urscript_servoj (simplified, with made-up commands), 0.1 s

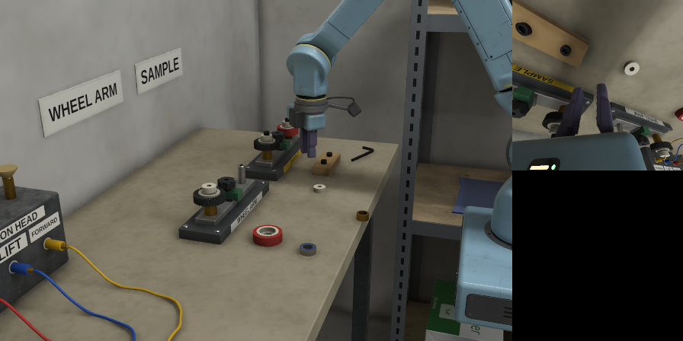R joints 12 24 9 116 -18 46 -53, 499 -41 917, 1 0 -100, -66 75 -1, 21. Torso joints 467. Camera 190 1119 1337, 33 -87 -36, -94 -34 -3
servoj([0.2118, 0.4273, 0.1529, 2.0208, -0.3147, 0.8043, -0.9205])
rq_move(180)
set_torso([0.467])

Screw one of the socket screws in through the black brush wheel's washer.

servoj([0.3499, 0.4258, 0.2056, 2.0677, -0.3369, 0.7562, -1.1927])
